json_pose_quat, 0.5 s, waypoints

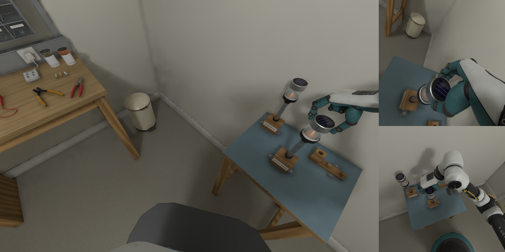R 476 -313 1039, 0 0 -100, 77 64 0, 49, tips 15 15 124, 25 79 125, 6 79 125, -10 42 56, -22 42 51. Base. Camera 94 13 1411, 60 15 -79, 23 -97 -2
{"arm": {"position": [0.476, -0.313, 1.039], "rotation": [0.001, -0.423, -0.906, 0.001], "gripper": 0.049, "thumb": [0.015, 0.015, 0.124], "index": [0.025, 0.079, 0.125], "middle": [0.006, 0.079, 0.125], "ring": [-0.010, 0.042, 0.056], "little": [-0.022, 0.042, 0.051]}, "base": [0.000, 0.000, 0.000]}

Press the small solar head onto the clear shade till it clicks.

{"arm": {"position": [0.476, -0.312, 1.031], "gripper": 0.057, "thumb": [0.015, 0.009, 0.124], "index": [0.025, 0.083, 0.126], "middle": [0.006, 0.084, 0.125], "little": [-0.021, 0.041, 0.051]}, "base": [0.000, 0.000, 0.001]}
